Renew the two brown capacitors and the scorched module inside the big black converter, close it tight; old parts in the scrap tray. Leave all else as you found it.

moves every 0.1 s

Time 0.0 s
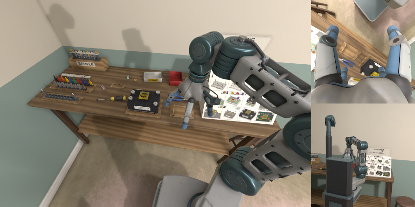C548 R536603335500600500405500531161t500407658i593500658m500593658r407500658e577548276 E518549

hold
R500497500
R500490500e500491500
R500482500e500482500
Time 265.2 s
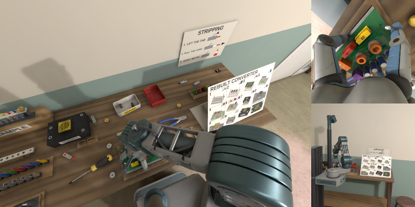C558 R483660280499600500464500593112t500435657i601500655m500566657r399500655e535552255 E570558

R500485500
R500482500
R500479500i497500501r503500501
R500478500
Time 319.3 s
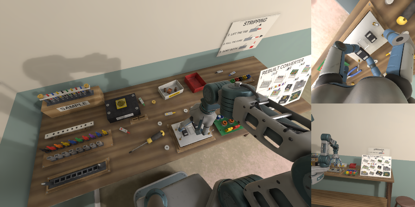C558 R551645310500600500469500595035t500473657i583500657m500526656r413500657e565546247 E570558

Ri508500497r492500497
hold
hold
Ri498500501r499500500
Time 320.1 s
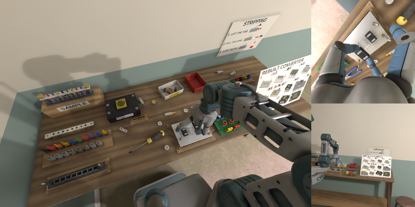C558 R551645310500600500469500595035t500473657i597500652m500526656r398500650e565546247 E570558

Ri508500496r493500496
Ri508500496r493500496
Ri506500497r494500497
hold
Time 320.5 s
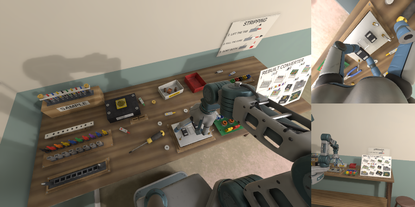C558 R551645310500600500469500595035t500473657i605500648m500526656r391500646e565546247 E570558

hold
Ri498500502r497500499
Ri503500499r496500498
hold
Ri505500497r496500497
Ri504500498r496500497
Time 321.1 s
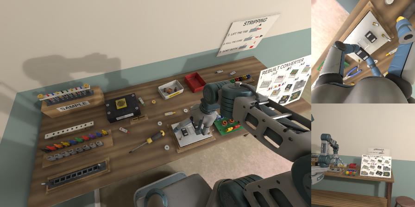C558 R551645310500600500469500595035t500473657i610500646m500526656r384500643e565546247 E570558

hold
Ri503500499
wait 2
R499503500
R499509500
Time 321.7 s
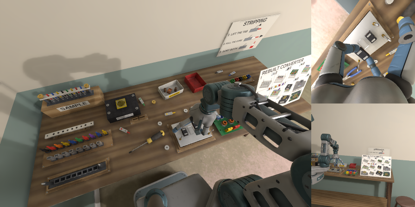C558 R551645310500600500469500595035t500473657i613500645m500526656r382500642e565546248 E570558

R499516500500499500500
R499522499
R499525500500499500500
R499526500
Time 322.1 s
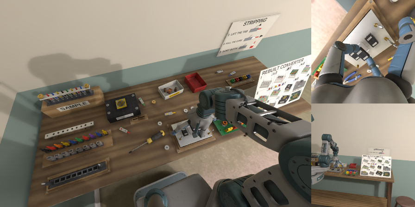C558 R550655310500600500467500595035t500473657i613500645m500526656r382500642e564547252 E570558

R499522500
R500517499
R500511499
R500508500
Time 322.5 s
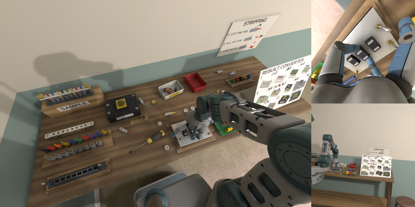C558 R550661310500600500467500595035t500473657i613500645m500526656r382500642e563548257 E570558

R500505500
hold
Rt500509497i504500498r498500499
Rt500508497
Ri504500498r498500499
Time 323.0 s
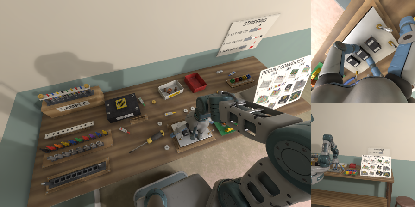C558 R550662310500600500468500595035t500473657i616500643m500527656r381500641e562548258 E570558

R500502500i504500497r497500498
Ri504500497r497500498
Rt500506498i504500496r497500497
hold
Rt500495499i502500498m500503499r497500497
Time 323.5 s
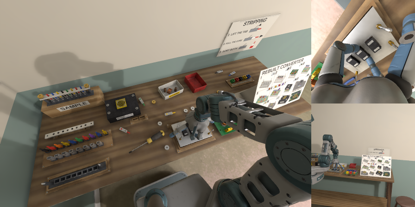C558 R550662310500600500468500595035t500473657i620500640m500526656r377500638e562548258 E570558

Rt500496498i502500498r498500498
Rt500496498i502500498r498500498
Rt500494499m500503499r498500498
Rt500491501m500503499r498500498
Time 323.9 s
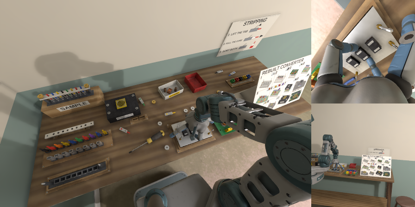C558 R550663310500600500467500595042t500468655i618500641m500529655r378500639e562548258 E570558

Rt500496502i502500498m500504500r498500498
Rt500499502m500506501
Rt500504502i502500499m500506502
Rt500504502
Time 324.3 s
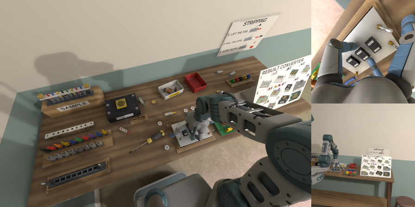C558 R550662310500600500467500595051t500465656i618500641m500534655r379500639e562548258 E570558

R500501501t500504502
Rt500502501i503500498r498500498
Rt500501500
Rt500498499i503500498
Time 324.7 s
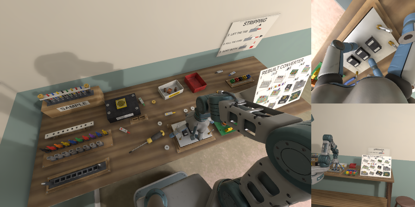C558 R550662310500600499467501595051t500467658i621500640m500536656r379500640e562548258 E570558

R500502501t500496498i503500497r498500498
R500499501t500496498i503500497
R500493500t500496499
R500485500t500499500r498500498
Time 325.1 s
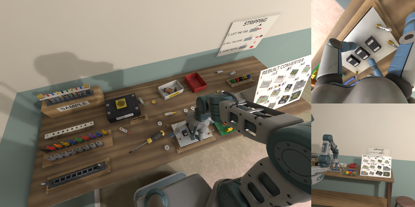C558 R550661310500600500467500595055t500462656i624500638m500536656r380500640e563548257 E570558

R500478500t500501501m500500501
R500473500
R500470500t500501501m500500501r498500498
R500471500
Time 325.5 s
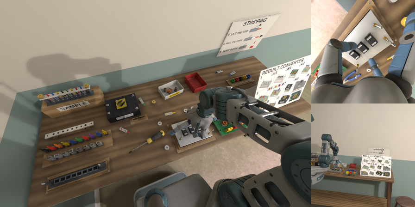C558 R550651310500600500467500595055t500463657i624500638m500537657r380500641e564546251 E570558

R500475500r498500498
R500482500r498500498
R500489500
R500495500r498500498
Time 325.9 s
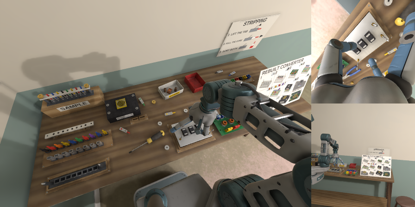C558 R550643310500600500467500595055t500463657i624500638m500537657r381500641e565546247 E570558

hold
Rr498500498
Rr498500498
hold
R504500500t500501500i458500520m500499500r538500516
R510500502
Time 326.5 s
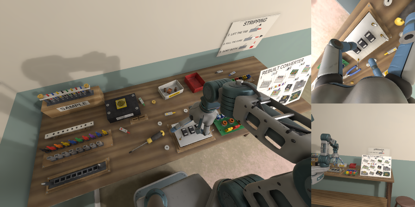C558 R551642310500600500467500595055t500463657i618500642m500537657r387500645e565545246 E570558

R521499505i462500515r535500512
R532499508i478500504r521500503
R544499510i485500501r515500501
R552499512i486500500r514500500
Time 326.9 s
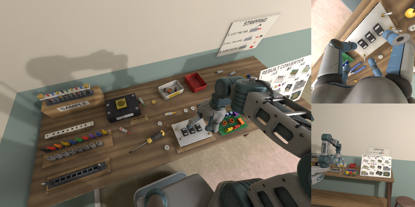C558 R563642313500600500467500595053t500464657i577500657m500536657r425500657e569546248 E570558

R556499513i487500500r513500500
R557499513i487500500r513500500
R556501513i487500500r513500500
R556504513i487500500r513500500
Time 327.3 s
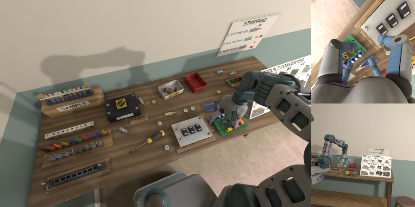C558 R586642318500600500467500595053t500464657i562500657m500536657r440500657e577548253 E570558

R553507513i488500500r512500500
R547509511i488500500r512500500
R536510508i488500500r512500500
R524508506501501499500i488500500r512500500
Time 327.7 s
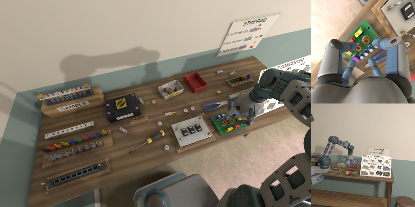C558 R606645323499600499467500595053t500464657i548500657m500536657r455500657e585553260 E570558

R513505504i488500500r510500500
Ri496500500r505500500
R502500500i496500500r503500500
R500500500500500500500t500502500m500498500r502500500
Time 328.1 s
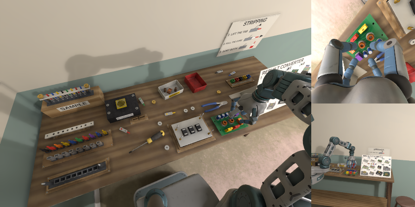C558 R609646324500600500468500595053t500464657i539500657m500536657r463500657e587554261 E570558

R500500500t500506499i492500498m500492498r508500498
Rt500499500i498500501m500500501r500500501
Rt500490503i510500503m500510503r485500504
Rt500474505i537500506m500531506r461500506
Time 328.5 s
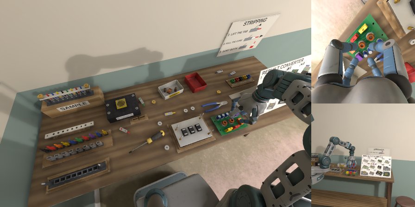C558 R609646324500600500468500595048t500466657i535500657m500533657r466500657e587554261 E570558

Rt500455503i565500496m500542503r432500494
Rt500456499i569500484m500549498r428500480
Rt500469496i551500481m500536495r445500477
Rt500484496i528500485r475500486
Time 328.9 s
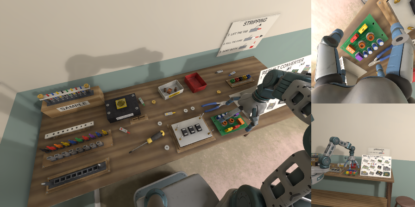C558 R609646324500600500468500595152t500415660i607500650m500585660r389500648e587554261 E570558

Rt500492498i514500491r488500491
Ri510500492r494500495
Rt500497498i499500500m500503498r502500501
Rt500497497i497500502r507500505
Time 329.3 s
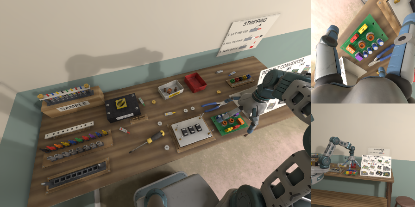C558 R609646324500600500468500595161t500407658i621500641m500593657r378500640e587554261 E570558

Ri495500504r507500506
Rt500502500i493500505m500500499r507500505
Rt500505501i493500505m500499500r506500504
Rt500506501m500498500r502500502
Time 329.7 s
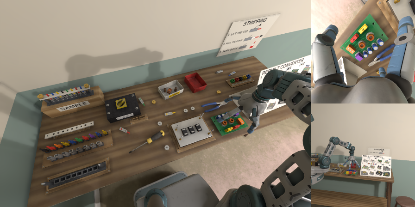C558 R609646324500600500468500595161t500407656i614500646m500594656r387500647e587554261 E570558

Rt500505501i495500503m500497501r503500502
Rt500506501i496500502
Rt500506501i497500502m500497501r499500499
Rt500506500r500500499
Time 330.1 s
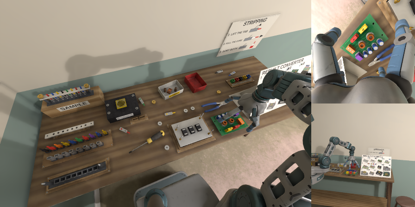C558 R609646324500600500468500595158t500415657i609500649m500591657r389500649e587554261 E570558

Rt500505500m500498500r501500500
Rt500505500m500498500r503500502
Rm500498500r503500502
Rm500498500
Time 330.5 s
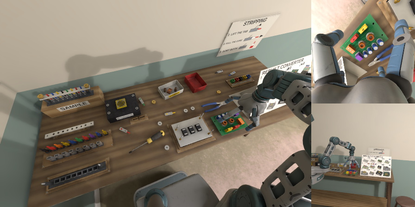C558 R609646324500600500468500595149t500421657i608500650m500588657r391500649e587554261 E570558

Rm500497500
hold
Rm500497500
Rm500497500
Rm500496500
Rm500496500
Rm500496500
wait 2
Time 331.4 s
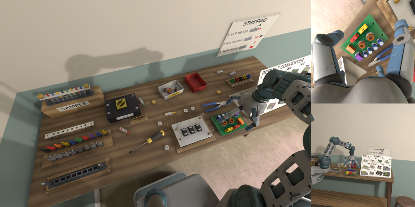C558 R609646324500600500468500595140t500421657i608500650m500580657r392500650e587554261 E570558

hold
R500505500
R500511500
R500520500
R500527499
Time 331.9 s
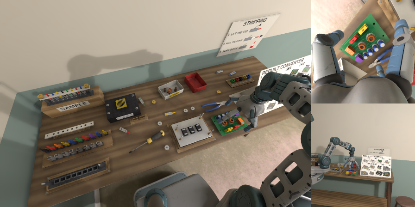C558 R609651324500600500468500595139t500421657i608500650m500579657r392500650e587555263 E570558

R500532499
R500532499
R500528500
R499523500
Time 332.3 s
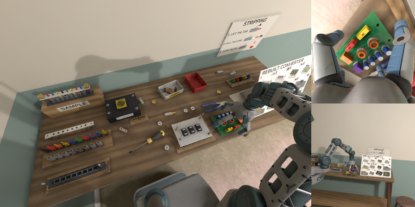C558 R609664324500600500468500595139t500421657i608500650m500579657r392500650e589558267 E570558

R499515500
R500509500
hold
R500501499500501500500
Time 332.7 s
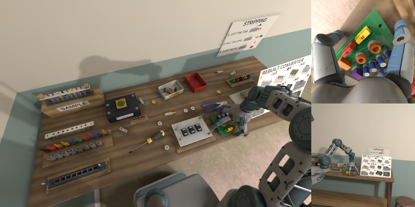C558 R609668324500600500468500595139t500421657i608500650m500579657r392500650e590560269 E570558

hold
R500500500
hold
Rt500522501i487500507m500486502r513500507
Rt500524502i491500505r510500505
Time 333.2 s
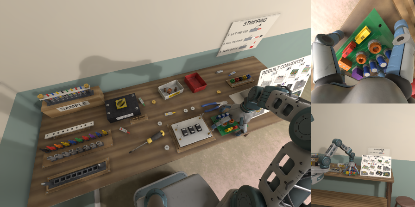C558 R609668324500600500469500595138t500422657i608500650m500579657r392500650e590560269 E570558

Rt500510504i487500506m500495503r513500506
Rt500504500i487500506m500495503r513500506
Rt500523498i487500505m500495503r513500505
Ri487500505r513500505
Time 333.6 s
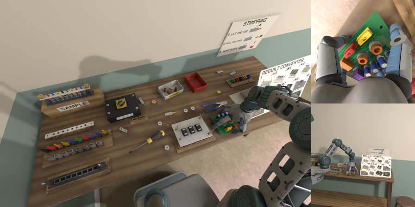C558 R609668324500600500469500595116t500438660i598500655m500572660r401500655e590560269 E570558

Rt500520499i486500505m500494503r514500505
Rt500515499i485500506m500488503r515500506
Rt500513499i485501506m500485503r515501506
Ri485501506r515501506
Ri485502506r515502506
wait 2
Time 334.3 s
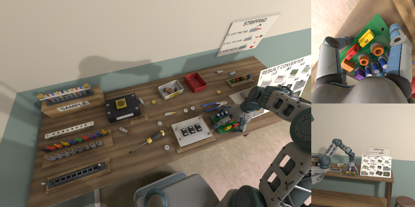C558 R609668324500600501469499595114t500444660i598500656m500577661r402500655e590560269 E570558

R500497500
R499491500
R497480499
R493468498
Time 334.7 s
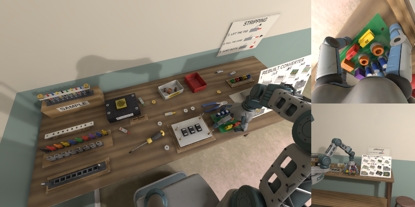C558 R608663323500600500469500595114t500444660i598500656m500577661r402500655e589558267 E570558

R487456497
R481449496
R475448494
R470452492
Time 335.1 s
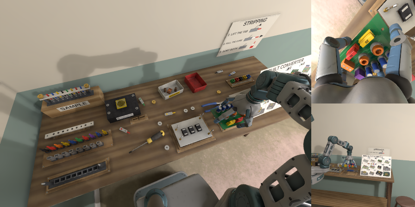C558 R600643321500600500469500595114t500444660i598500656m500577661r402500655e583551258 E570558

R462462491
R454474489
R446487488
R442496486
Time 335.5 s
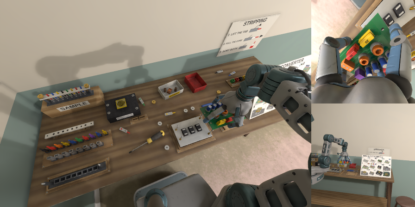C558 R580634317501600500469500595114t500444660i598500656m500577661r402500655e575547249 E570558

R441503486
R443508486
R449515488
R457519489
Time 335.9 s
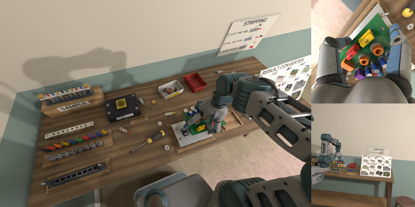C558 R558639312501600500469500595114t500444660i598500656m500577661r402500655e568545245 E570558

R469517492
R481512495
R491506498
hold
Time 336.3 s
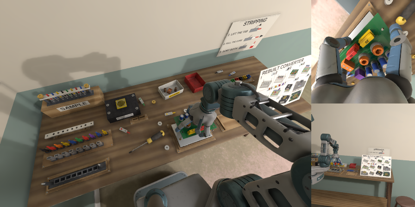C558 R551644310500600500469500595114t500444660i598500656m500577661r402500655e565546247 E570558

hold
hold
hold
R501501498
R502504496
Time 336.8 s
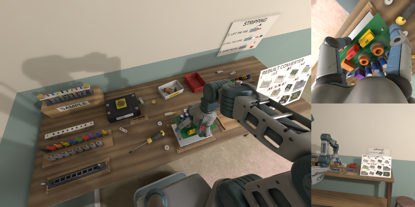C558 R551644310500600500469500595114t500444660i598500656m500577661r402500655e565546247 E570558

R502507494
R502509494
R501510496
R501509498
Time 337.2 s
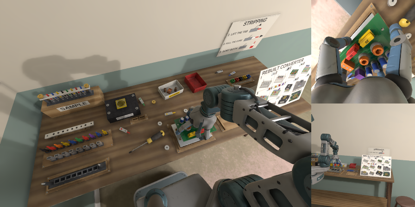C558 R552648308500600500469500595114t500444660i598500656m500577661r402500655e565546247 E570558

R500506499
R500503500
hold
R500499500
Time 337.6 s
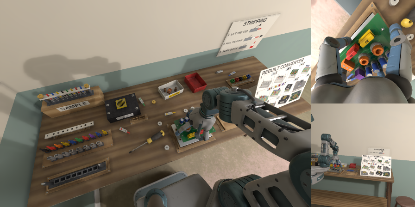C558 R552650308500600500469500595114t500444660i598500656m500577661r402500655e565546248 E570558

hold
hold
R500501499
R500503500
R500506500
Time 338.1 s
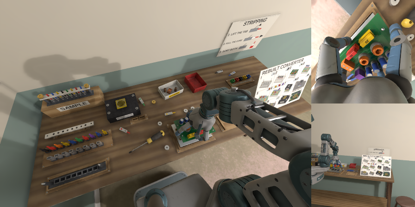C558 R552651307500600500469500595114t500444660i598500656m500577661r402500655e565546249 E570558

R500509500
R500513499
R500515499
R500515500
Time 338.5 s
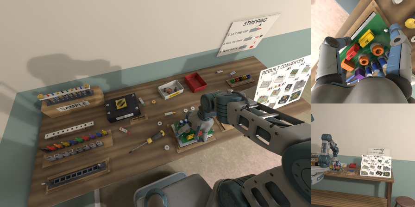C558 R552655307500600500469500595114t500444660i598500656m500577661r402500655e564546252 E570558

R500514500
R500511500
R500508499
R500504499
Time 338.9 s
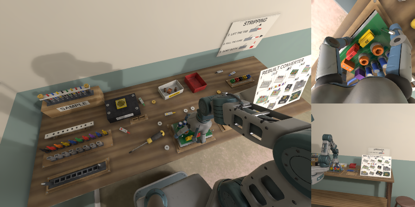C558 R552661307500600500469500595114t500444660i598500656m500577661r402500655e563547255 E570558

R500502499
hold
hold
hold
R500502500t500507499i494500502m500493501r505500502
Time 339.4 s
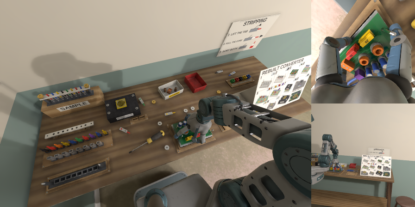C558 R552662307500600501469499595114t500444660i598500656m500577661r402500655e563547255 E570558

Rt500499500i501500500m500499500r501500500
Rt500498500i499500500m500502500r501500500
Rt500496500i499500501m500503501r501500501
Rt500484499i506500497m500507500r496500498
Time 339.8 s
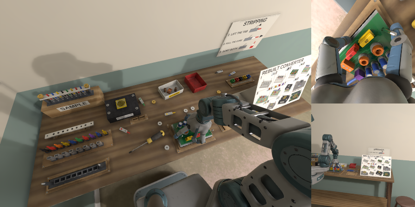C558 R552662307500600500469500595119t500442660i600500655m500580661r400500654e563548256 E570558

Rt500461495i512500493m500510498r488500493
Rt500467497i519500488m500510497r479500486
Rt500481497m500508497r482500488
Rt500497500i513500490r487500491
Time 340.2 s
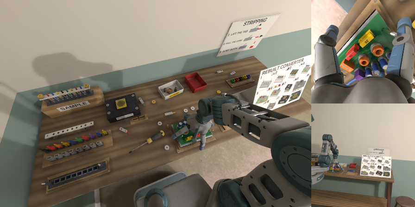C558 R552662307500600500469500595161t500406657i616500645m500590659r383500644e563548256 E570558

R500496500m500503499r494500495
R500489500i505500495r497500497
R500478500
R499466500r499500499
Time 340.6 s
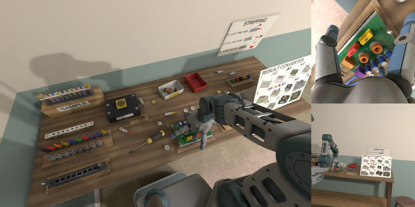C558 R552659307500600500469500595161t500406657i623500639m500593658r377500639e564547253 E570558

R492460503
R482463506
R469472512
R457484517
